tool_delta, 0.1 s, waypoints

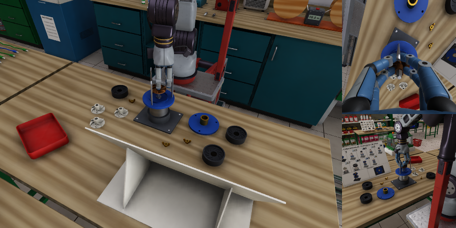R -15 440 666, 0 100 0, 8 0 -100, 0, tips 18 -8 146, 18 5 146, -18 15 147, -18 -15 146. Base. Camera 611, 2 66 75, 100 -3 0

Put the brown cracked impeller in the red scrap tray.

R500500422500500500501t500502499i500496498m500495498r500504498 B500500500
